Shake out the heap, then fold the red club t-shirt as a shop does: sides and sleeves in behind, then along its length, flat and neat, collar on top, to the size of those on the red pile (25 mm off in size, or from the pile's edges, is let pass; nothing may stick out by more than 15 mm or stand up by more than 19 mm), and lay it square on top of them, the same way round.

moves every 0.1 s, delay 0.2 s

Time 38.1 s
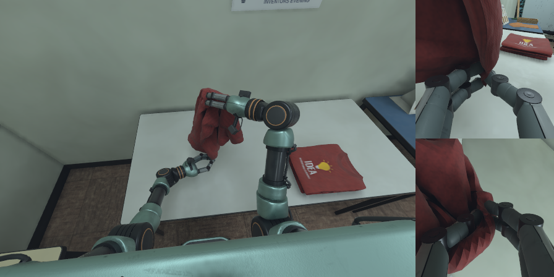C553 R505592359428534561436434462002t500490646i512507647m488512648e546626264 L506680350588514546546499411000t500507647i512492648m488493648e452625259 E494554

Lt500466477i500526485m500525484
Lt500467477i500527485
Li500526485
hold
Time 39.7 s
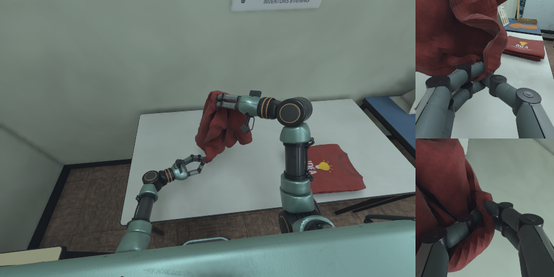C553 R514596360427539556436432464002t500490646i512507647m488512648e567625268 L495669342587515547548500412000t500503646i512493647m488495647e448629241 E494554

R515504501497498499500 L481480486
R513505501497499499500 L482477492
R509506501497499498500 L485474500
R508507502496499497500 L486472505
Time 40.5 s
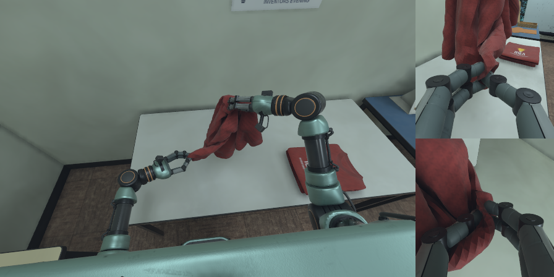C553 R525601362427547549435431469002t500490646i512507647m488512648e586620271 L480651338586515548549501413000t500503646i512493647m488495647e437629231 E494554

R508506501496499496500 L486472504
R508507502496499497500 L486472505
R508507502496499497500 L486472505
R508507501497499497500 L486472504
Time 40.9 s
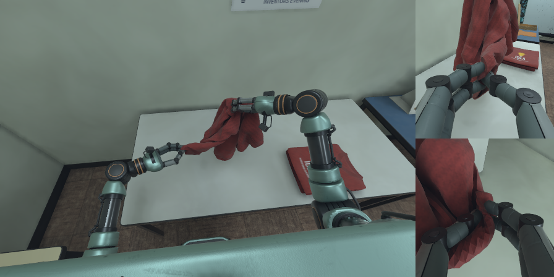C553 R529605363429553546432433471002t500490646i512507647m488511648e588619273 L475639340586515548549501413000t500503646i512493647m488495647e430629232 E494554

R508507501497500497500 L486472504
R508507501497500497500 L486472504
R508507501497500497500 L486470505
R504507500497500497500 L491471505
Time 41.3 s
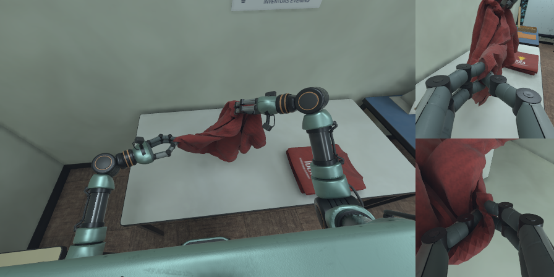C553 R532608364430558542429434474002t500490646i512507647m488511648e590618274 L469628342586515548549501413000t500503646i512493647m488495647e423627234 E494554

R500508498498500497500 L496469505
R498508497499500497500 L500470504
R498509496499500497500 L500469504
R498509496498500497500 L500468504
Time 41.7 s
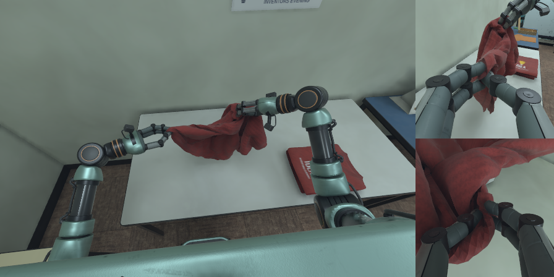C553 R534612364433563540427436476002t500490646i512507647m488511648e589617275 L465616345586515548549501413000t500503646i512493647m488495647e416625238 E494554

R498509496 L499469505
R498508496499500498500 L500469505
R498508497499500497500 L500470504
R498508497498500497500 L500468504
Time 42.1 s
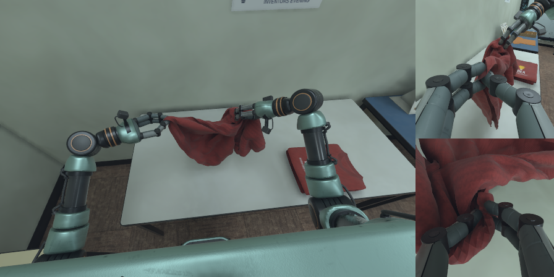C553 R533616363435566538425438478002t500490646i512507647m488511648e586619275 L465605347586514548549501413000t500503646i512493647m488495647e413623244 E494554

R498509496498500497500 L499469504
R499509496499500497500 L499469504
R499508497499500498500 L500471504
R499504497 L500481502
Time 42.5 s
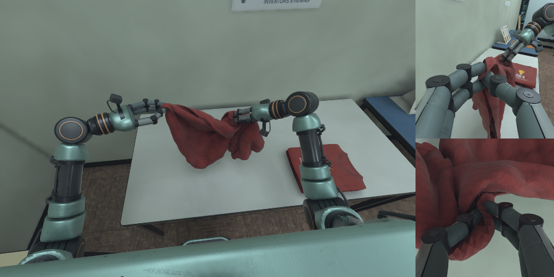C553 R532620362437569536422441479002t500490646i512507647m488511648e582621274 L465591349586514548549501413000t500503646i512493647m488495647e411621251 E494554

R500501498500500499500
hold
hold
hold
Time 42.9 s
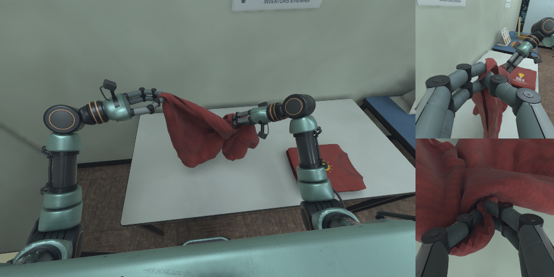C553 R532623361438570535421442480002t500490646i512507647m488511648e581621273 L465583351586515548549501413000t500503646i512493647m488495647e409619256 E494554

hold
hold
hold
hold
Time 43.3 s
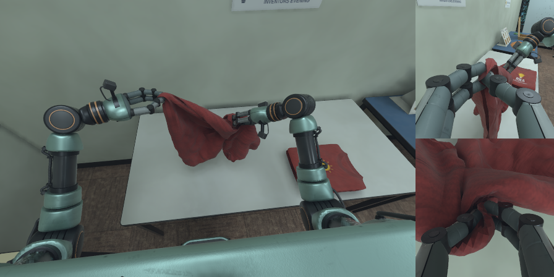C553 R532623362439571536421442479002t500490646i512507647m488511648e581621273 L465583351586514548549501413000t500503646i512493647m488495647e409619256 E494554

hold
hold
hold
hold
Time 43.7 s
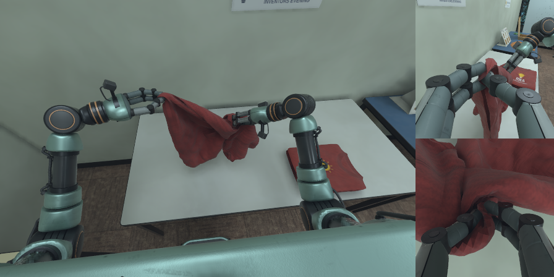C553 R532623362439571536421442479002t500490646i512507647m488511648e581621273 L465583351586514549549501413000t500503646i512493647m488495647e409619256 E494554

hold
hold
hold
hold
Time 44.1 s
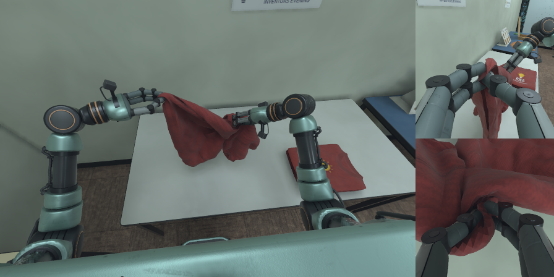C553 R532623362439571536421442479002t500490646i512507647m488511648e581621273 L465583351586514548549501413000t500503646i512493647m488495647e409619256 E494554

hold
hold
hold
hold
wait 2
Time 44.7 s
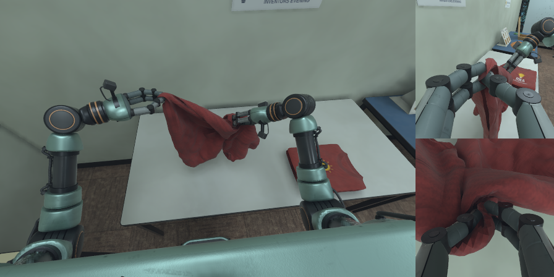C553 R532623362439571536421442479002t500490646i512507647m488511648e581621273 L465583351586514548549501413000t500503646i512493647m488495647e409619256 E494554

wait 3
R497502509501501499500 L504499499500499500500
R493505519502502497500 L508499499500498500500
R490506523503502496500 L510500500500497500500
R489506523503501496500 L510501500499497500500
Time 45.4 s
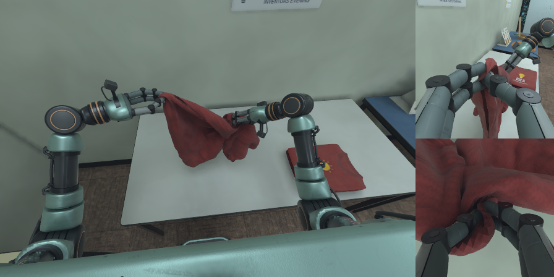C553 R531624364440571537420443480002t500490646i512507647m488511648e579621274 L466583351586514549550501413000t500503646i512493647m488495647e410619257 E494554

R489506523503501497500 L510501499
R490506523503502497500 L511500499500498500500
R491505522503503496500 L511500499500498500500
R491505523503502496500 L511500499500497500500
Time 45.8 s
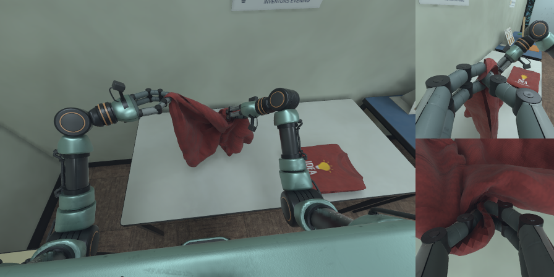C553 R527627375444572540417448479002t500490646i512507647m488511648e569621280 L470584351584515552552500415000t500503646i512493647m488495647e417622257 E494554

R491506523503502496500 L510500499500498501500
R491506523503502496500 L510500499499498501500
R490506523503502497500 L510500499499498500500
R490506523503502497500 L510501499500498500500
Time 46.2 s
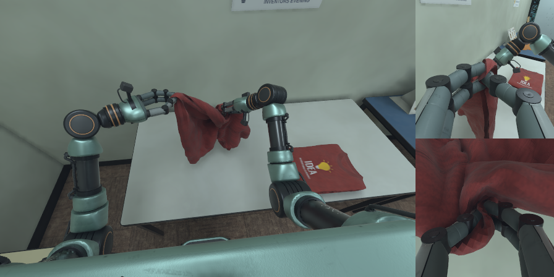C553 R523630385449574544414453479002t500490646i512506647m488511648e560618285 L474584352582516555555500417000t500503646i512493647m488495647e425624257 E494554

R491506523503502496500 L511500499500498500500
R491506523503502496500 L511499499500498500500
R491506523503502496500i500475486 L510500499500498501500
R491506521503502497500 L510500499500498501500
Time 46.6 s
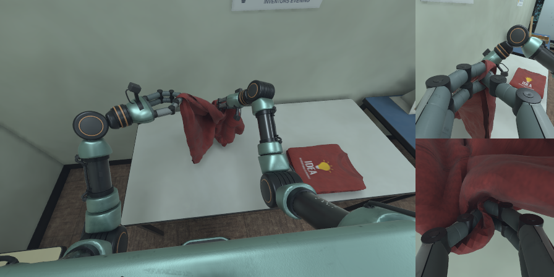C553 R519633395454574548412458480002t500490646i512506647m488511648e554615291 L479585352580516557558499419000t500503646i512493647m488495647e434626257 E494554

R495503512
R498500504501501499500 L502499498
hold
R500498498
